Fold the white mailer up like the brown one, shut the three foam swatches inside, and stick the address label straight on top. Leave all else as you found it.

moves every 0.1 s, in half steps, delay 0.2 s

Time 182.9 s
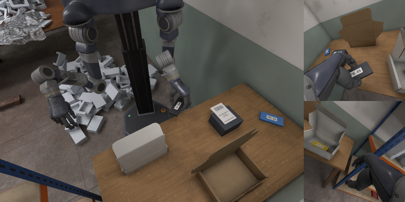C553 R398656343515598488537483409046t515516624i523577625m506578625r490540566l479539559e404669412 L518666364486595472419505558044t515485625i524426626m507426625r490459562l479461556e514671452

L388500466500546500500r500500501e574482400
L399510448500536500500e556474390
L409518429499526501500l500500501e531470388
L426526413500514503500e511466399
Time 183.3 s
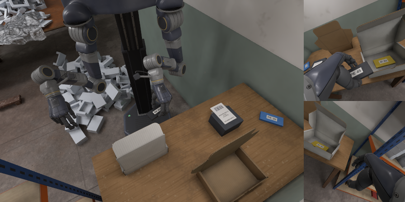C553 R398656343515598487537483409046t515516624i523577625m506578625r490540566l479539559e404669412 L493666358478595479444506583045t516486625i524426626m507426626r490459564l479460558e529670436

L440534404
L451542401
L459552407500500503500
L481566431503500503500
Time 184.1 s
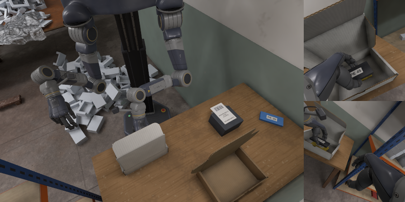C553 R398656343515598488537483409046t515516624i523577625m506578625r490540566l479539559e404669412 L469688324474595486455501589045t516486625i524426626m507426626r490459564l478460559e529660407

L504530499
L503516500500500500500
hold
R501498501
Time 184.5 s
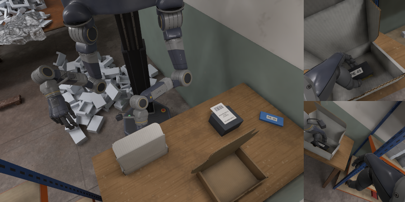C553 R398656343515598487537483409046t515516624i523577625m506578625r490540566l479539559e404669412 L470695323472595486455500589045t516486625i524426626m507426626r490459564l478460559e529660408

hold
hold
hold
L503500503
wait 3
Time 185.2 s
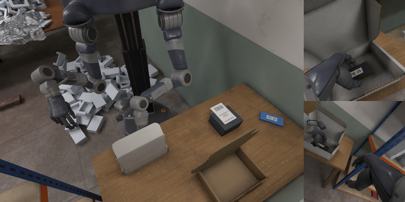C553 R398656343515598488537483409046t515516624i523577625m506578625r490540566l479539559e404669412 L470695323473595486455500589045t516486625i524426626m507426626r490459564l478460559e529660408

R499498501 Lt500499500i500501500m500501500
Lt501500500i500500501m500501500
Lt500502500i500498500m500498500
R500500503 L501496501t500503500i500497500m500497500
L501476501t500504500i500496499m500495500
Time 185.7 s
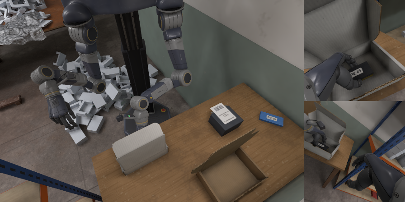C553 R397656342515598488537483409046t515516624i523577625m506578625r490540566l479539559e404669412 L471695323473595486455500589047t516487625i524425626m507426626r490459564l478460559e529660408

L500452503500500497500t500507500i500490500m500490500
L492438510504500480500t499514500i500483500m500483500r500500501l500500501
L488434522507498464500t499514500i500482500m500482500
L495434542508498458500t499509499
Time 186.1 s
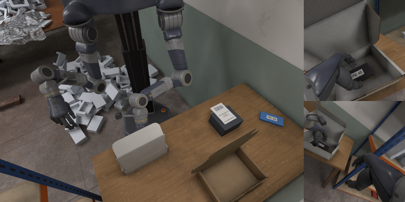C553 R397656343515598488537483409046t515516624i523577625m506578625r490540566l479539559e404669412 L471689324475596487455501589060t516493625i524417626m507418626r490459564l478460559e529660407

L511440563507498464500r500501501l501501500e485474465
L533452584504498478500e513500502
L553464597e534524537
L570472601501496499500e542534559
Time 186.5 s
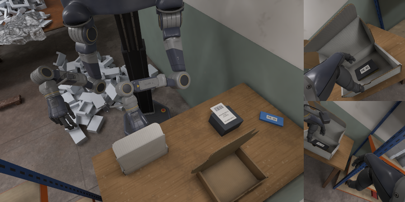C553 R397656342515598488537483409046t515516624i523577625m506578625r490540566l479539559e404669412 L472676334502600491455509589086t515504624i524402626m507403626r490460566l479461559e525653396

L582476590500490500500e542534567
L596484564496480501500e543532574
L611492539494470503500e538528581
L621498520493464504500e531524582
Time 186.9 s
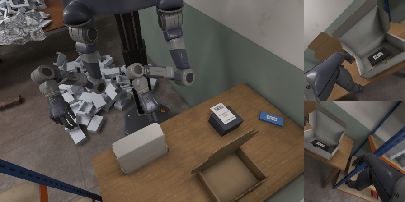C553 R397656343515598487537483409046t515516624i523577625m506578625r490540566l479539559e404669412 L487670354504599490450510586087t515504624i524402626m507403626r490460566l479461559e533659408

L623502510491460502500e522522580
L621504506490458501500e511518574
L620504504489458502500e502514568
L621504506490460504500e497512559
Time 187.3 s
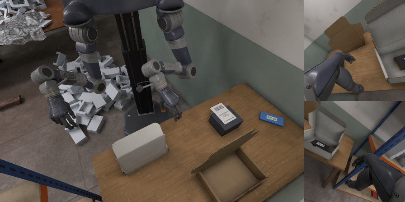C553 R397656343515598488537483409046t515516624i523577625m506578625r490540566l479539559e404669412 L513670357505599486429513569087t515504624i524402626m507403626r490460566l479461559e540665425

L621504506490460504500e496508547
L620502504489458502500e497504532
L620502504490458501500e502500520
L620502504491460502500e512496511
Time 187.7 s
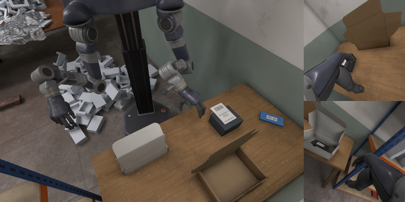C553 R397656343515598488537483409046t515516624i523577625m506578625r490540566l479539559e404669412 L539671358507598480411515543087t515504624i524402626m507403626r490460566l479461559e539668439

L620502504490460504500e521492502
L620504504489460502500e527490497
L619504506490460501500e533488489
L617502504490460501500e538484485
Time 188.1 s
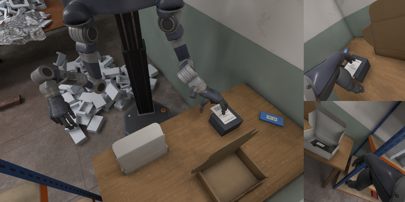C553 R397656343515598487537483409046t515516624i523577625m506578625r490540566l479539559e404669412 L566671358511596475402515513087t515504624i524402626m507403626r490460566l479461559e542667441

L617500504489460502500e541478479
L619500503489460502500e542476475
L619502503490460504500e544472471
L617502504490460504500e544468468
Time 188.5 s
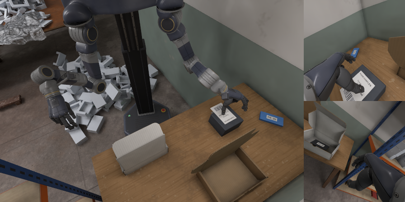C553 R397656343515598488537483409046t515516624i523577625m506578625r490540566l479539559e404669412 L596672358518594472403512478087t515504624i524402626m507403626r490460566l479461559e552662437

L617502504489460502500e544464465
L617502504490460501500e543458461
L617502504490460501500e543452455
L614508504489460502500e542446451
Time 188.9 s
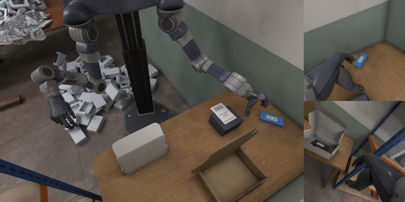C553 R397656343515598487537483409046t515516624i523577625m506578625r490540566l479539559e404669412 L619673359523593471412507452087t515504624i524402626m507403626r490460566l479461559e559656432

L610520505490462504500
L583548508493472501500
L552574512497484500500
L525574513499492499500
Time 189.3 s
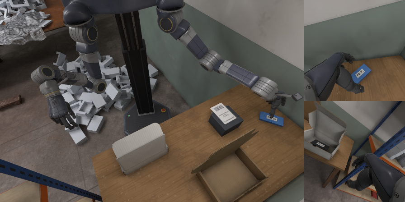C553 R398656343515598487537483409046t515516624i523577625m506578625r490540566l479539559e404669412 L644676360529592472430501429087t515504624i524402626m507403626r490460566l479461559e568645422

L507556510
L498530507
L497510503
hold
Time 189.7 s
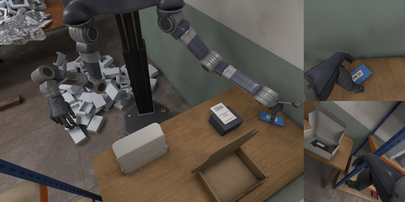C553 R398656343515598488537483409046t515516624i523577625m506578625r490540566l479539559e404669412 L649691362530591473434500425087t515504624i524402626m507403626r490460566l479461559e568643418

hold
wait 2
L497496503
L494496503
hold
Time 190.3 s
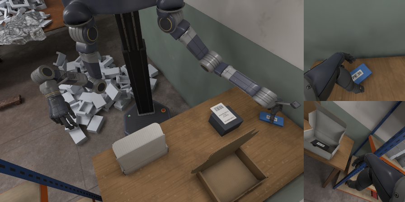C553 R398656343515598488537483409046t515516624i523577625m506578625r490540566l479539559e404669412 L649691361531591473433500425087t515504624i524402626m507403626r490460566l479461559e567644418

hold
hold
L500508503t500490501i499507500m500508500
L500520503500502500500t500487501i499511500m500511500
L499526501t500488500i500510500m500511500
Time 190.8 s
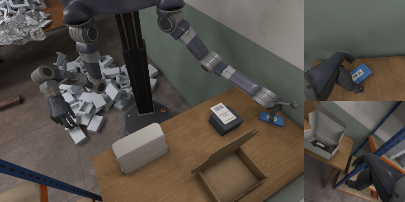C553 R397656343515598488537483409046t515516624i523577625m506578625r490540566l479539559e404669412 L648691362531591473433500425087t515504624i524402626m507403626r490460566l479461559e567644418

L499526501500502500500t500491500i500510500m500512500
L499524501t500491500i500510500m500511500
L497520500t500492500i500510500m500506500
L497510500t500498500i500504500m500504500
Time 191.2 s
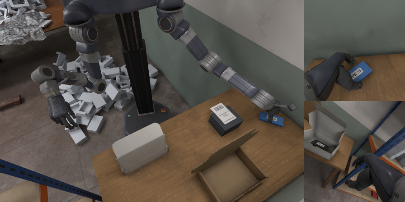C553 R398656343515598488537483409046t515516624i523577625m506578625r490540566l479539559e404669412 L649697362530591473433500426061t515491625i524414626m507415626r490460566l479461559e567644418

Lt500501499i500501499m500502499
Lt500497499i499503499m499505498r500499499l500499499
Lt500495500m499504499r500500497l500500498
L497502503t500494500l500500497
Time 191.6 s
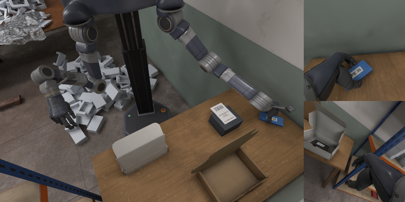C553 R397656343515598487537483409046t515516624i523577625m506578625r490540566l479539559e404669412 L649699362531591473432500426052t516488625i524420626m507421626r490460566l479461559e566644417

Lr500500497l500500497
Lt500492499i500506500m500505499r500500497
Lt500491499i500507500m500506499r500500497l501499498
Lt500490499i500507500m500507499r500500497l501499498
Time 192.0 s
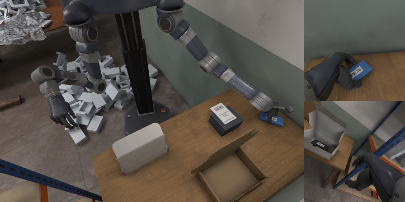C553 R397656343515598488537483409046t515516624i523577625m506578625r490540566l479539559e404669412 L649699361530591473432500426050t516487624i524420625m506423625r490460562l479461556e566645417

Lt500489499i499507499r500500497l501499498
Ll500500498
Lr500499498l500500498
Ll500499498
hold
L497496503r499499499l500499499
L499474501t500489499i499508500m500506499
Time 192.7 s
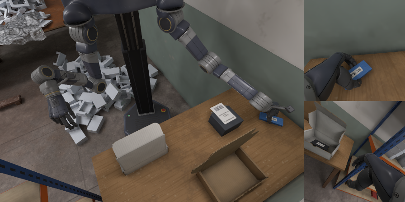C553 R397656343515598487537483409046t515516624i523577625m506578625r490540566l479539559e404669412 L649699361530591473432500426045t515484624i524423625m506426625r491459558l479459552e566645417

L499444501
L499410499t500492499i500503500m500507499r500499499e516488512
L493388498500502500500t500495499i501500500m500506499r500498499
L478382496500508500500t500497500i500499500m500505499r500499501l500500501
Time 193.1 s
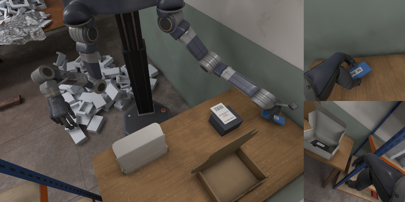C553 R398656343515598488537483409046t515516624i523577625m506578625r490540566l479539559e404669412 L648692361530591473432500426040t515482624i523428625m506425626r490459557l478459551e567645418

L455394498500514500500t500498500r500500502l500501502
L424428499500526500500t500499500m500504499r500501503l501501503
L395462501499536499500t500499500r500501503l501501503e471548548
L378484500500540497500m500503499r500501503l501501503e461554552
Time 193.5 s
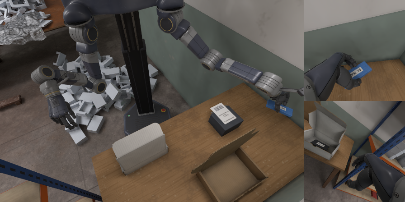C553 R398656343515598488537483409046t515516624i523577625m506578625r490540566l479539559e404669412 L642668360528591470427500432041t515483624i523428625m506426626r490458558l478459552e569644422

L375494500501542499500t499499500r500501503l500501503e454552547
L375498500500542500500r500501503e450548543
L375498500500542500500l500500502e449544539
L375498500500544500500t500499500i501499500m500502500r500500502e447538534
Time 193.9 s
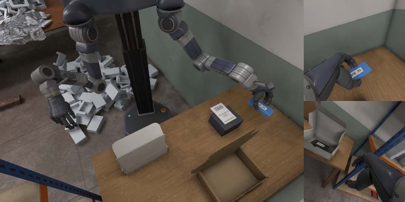C553 R397656343515598488537483409046t515516624i523577625m506578625r490540566l479539559e404669412 L616665360519591463410502457043t515485625i523427625m506426626r490459562l479461556e561655432

L377498498500544500500e446534530
L376498497500542500500e443530527
L377498498500542500500e444526524
L377496498500542500500l500500501e444524521
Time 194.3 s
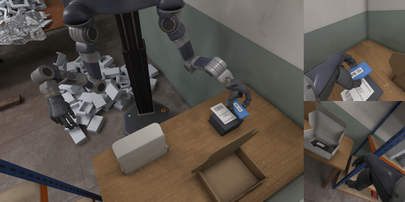C553 R397656343515598488537483409046t515516624i523577625m506578625r490540566l479539559e404669412 L589664359507591459401502487044t514485625i524427625m506426626r490459564l479461558e550663440

L380496498499542499500e442520520
L380496498499542499500e441518518
L380496498500542500500e441514516
L380498498500542500500r500500501e444510513
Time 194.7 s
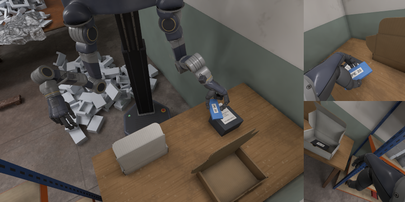C553 R397656343515598488537483409046t515516624i523577625m506578625r490540566l479539559e404669412 L562663359495591458402504519044t514486625i524427625m506426626r490459564l478461558e537668445

L378498497500544500500e447508513
L380496498500542500500
L380496498500542500500
L380496498500542500500t500497499i500498500m500497499r500501501l501500501
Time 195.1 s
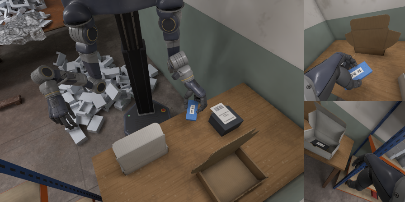C553 R397656343515598488537483409046t515516624i523577625m506578625r490540566l479539559e404669412 L535663358483591462413504549044t514486625i524427625m506426626r490459565l478461559e524671448

L378496497500542500500t500498500m500496500
L404498498500534500500r500500501e554494470
L455500501500518500500
L491498502
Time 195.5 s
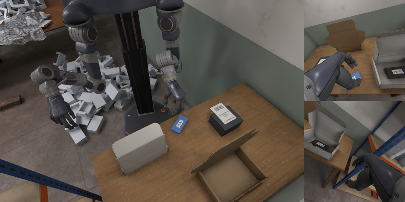C553 R397656343515598487537483409046t515516624i523577625m506578625r490540566l479539559e404669412 L508662357473591469432505573042t515482624i524425625m506425625r490460566l479461559e524671447

hold
hold
R501498501 L520516504512492492500t500501500i500499500m500499500
L539536505523482484500t500509500i500490500m500490500
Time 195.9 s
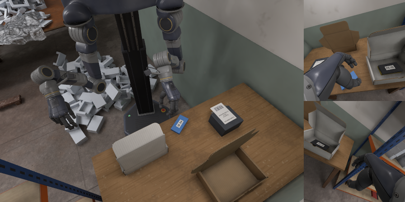C553 R397656343515598488537483409046t515516624i523577625m506578625r490540566l479539559e404669412 L505662357472591470435505576043t515482625i524425625m506424626r490460566l479461560e528670444

R504498502 L557554503532474476500t500518500i500482500m500482500
L565566503537470472500
L561580502532472476500e518492478
L551590500525478483500e501500504
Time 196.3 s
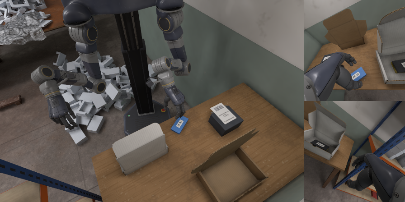C553 R398656343515598488537483409046t515516624i523577625m506578625r490540566l479539559e404669412 L515671358488598485425501566068t515494625i524411626m506411626r490460566l479461560e535669437

L533580500515488489500e488506522
L516560499e482508527
L504532499
L501510501
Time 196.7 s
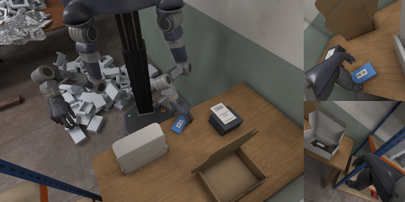C553 R398656343515598488537483409046t515516624i523577625m506578625r490540566l479539559e404669412 L524690358500600500417500556079t515500625i524407625m506406626r490460566l479461560e534669439

hold
hold
hold
hold
L501500501
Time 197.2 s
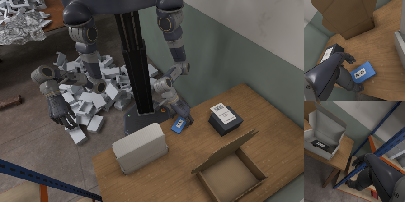C553 R398656343515598488537483409046t515516624i523577625m506578625r490540566l479539559e404669412 L525692358500600500417500556079t515501625i524407625m506406626r490460566l479461560e534669440

hold
L503500503
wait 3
L501512501t500493500i500509500m500508500
L501524501t500489500i500513500m500512500
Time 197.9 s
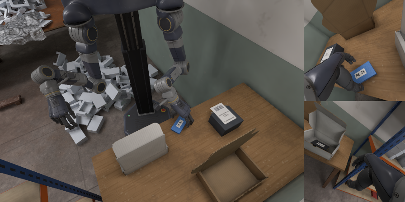C553 R398656343515598488537483409046t515516624i523577625m506578625r490540566l479539559e404669412 L525692358500600500417500556079t515501625i524407625m506406626r490460566l479461560e533669440

L500528503t500490500i500512500m500512500
L500528503t500490500i500505500m500511500
L503526503t500491500i500505500m500505500
L500524503500502500500t500501500i499502500m500501500
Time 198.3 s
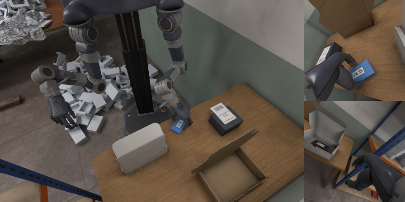C553 R398656343515598488537483409046t515516624i523577625m506578625r490540566l479539559e404669412 L525697358500600500417500556057t515490625i524419625m506418626r490460566l479461560e531670443

L501516501t501497500i499504500m500503499r500500498l500500499
Lt501493499i499505499m500505498r500500497l500500497
Lt501491499i500504500m500504499
Lt501488499i500505500m500505500r500500497
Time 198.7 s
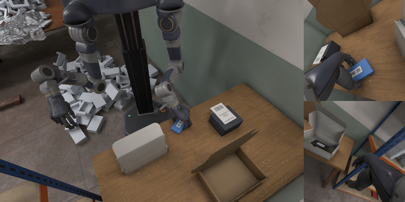C553 R398656343515598487537483409046t515516624i523577625m506578625r490540566l479539559e404669412 L525700358500600500418500557052t515489625i523422625m506422625r490460565l479460559e526671446

Lt501487499i500506500m500505500r500500497l501500498
Lm500506499l501499498
Lt500487499i500507499m500506499r500500497l501499498
Lm500507499l500500498
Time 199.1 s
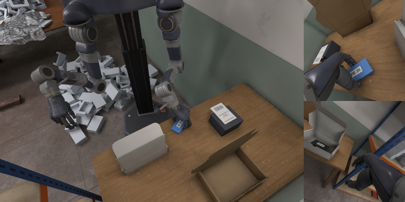C553 R398656343515598488537483409046t515516624i523577625m506578625r490540566l479539559e404669412 L525700358500600500417500557047t515486624i524424625m506424625r490460561l479460556e526671446

Lr500500497l500500498
hold
L500498503t500492499i500504500m500503499r500499498l500499498
L500476503t500494499i500502500m500502500
L498446504t500496500i500501500m500501500r499498500l500499500
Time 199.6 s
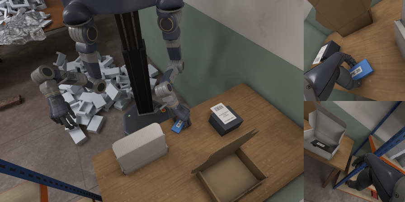C553 R397656343515598488537483409046t515516624i523577625m506578625r490540566l479539559e404669412 L525700358500600500418500557044t515485625i524426625m506426625r491460558l479460553e526671446

L488416505500502500500t500498500r499499501l500500501e555484445
L474400504500508500500t500499500r499500503l500501502e559478425
L442412501499520499500i500501500m500501500r500501503l500501503e541478420
L408436500497534497500t501499500r500501503l501501503e518478422
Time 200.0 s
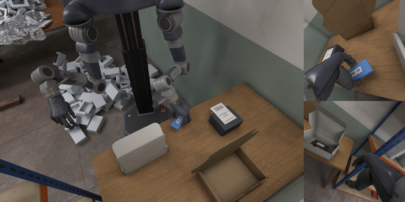C553 R398656343515598488537483409046t515516624i523577625m506578625r490540566l479539559e404669412 L523687358500600500418500558044t515485625i524426625m506426625r490458558l478459553e533669440

L387462497497542497500t501499500r500500503e501480429
L381478494496542498500l501501502e488482433
L383488482496540498500t500499500r500500502e480478427
L390494465499536499500e471472421
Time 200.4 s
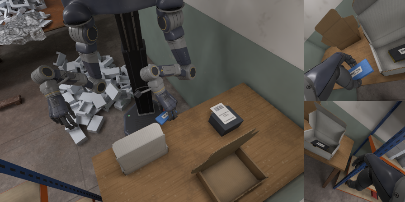C553 R398656343515598488537483409046t515516624i523577625m506578625r490540566l479539559e404669412 L503675358502600498435503576045t515486625i524426626m506425626r490459562l479460556e538664423

L405500437499524499500t500499500r500500501l500500501e464466419
L422506414499512501500r500500501e460460423
L434512400e457458428
L446518398e456458440
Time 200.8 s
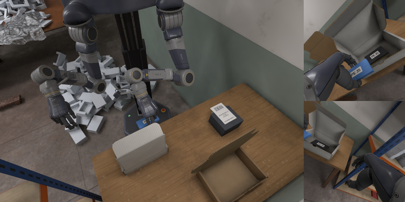C553 R398656343515598487537483409046t515516624i523577625m506578625r490540566l479539559e404669412 L480674347503600496454505589046t515487625i524426626m506426626r490459564l479461558e532658406

L467540413503500503500
L489562434504500504500t500497500
L505562461504500504500
L511550482501500504500r500500499
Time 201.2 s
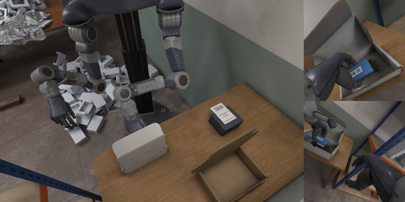C553 R397656342515598488537483409046t515516624i523577625m506578625r490540566l479539559e404669412 L470681327502600498455503589046t515487625i524426626m507425626r490459564l479461558e523650393

L510540496500500503500l500500499
L507532499
L504518502t500498500
hold
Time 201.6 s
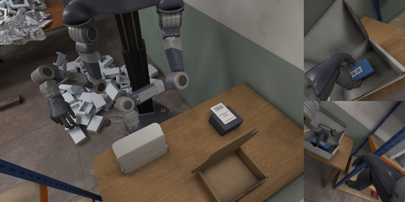C553 R398656343515598488537483409046t515516624i523577625m506578625r490540566l479539559e404669412 L471691324500600500455500589046t515487625i524425626m507425626r490459563l478461557e522651394

Ll501500500
Lt500497500
Lt500496500
hold
R511498503 Lt500498500i500501500
R529498506 Lt500501500i500501500m500501500
R549498509 Lt500502500i500498500m500498500
